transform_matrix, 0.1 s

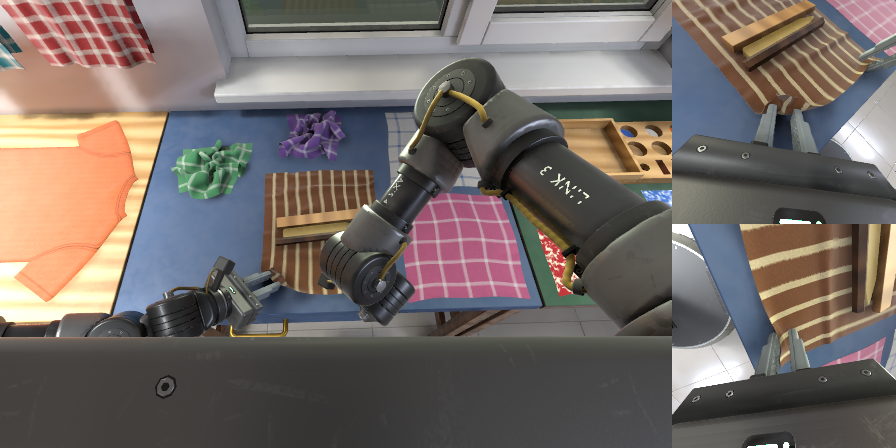R 327 -65 797, 34 2 -94, 94 5 34, 15. L 336 141 797, 52 -56 -65, -74 -68 0, 21. Base. Head 0 62. Camera 115 0 1474, 47 0 -88, 0 -100 0
right matrix: -0.050 0.938 0.344 0.327 0.999 0.046 0.018 -0.065 0.001 0.344 -0.939 0.797; gripper: 0.015
left matrix: 0.439 -0.735 0.516 0.336 -0.474 -0.678 -0.562 0.141 0.763 0.002 -0.646 0.797; gripper: 0.021
base: 0.000 0.000 0.000
head: -0.001 1.081

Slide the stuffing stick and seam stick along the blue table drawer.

right matrix: -0.050 0.938 0.344 0.318 0.999 0.047 0.016 -0.066 -0.001 0.345 -0.939 0.798
left matrix: 0.437 -0.738 0.514 0.331 -0.478 -0.675 -0.563 0.146 0.762 0.001 -0.647 0.798; gripper: 0.023
head: -0.004 1.082
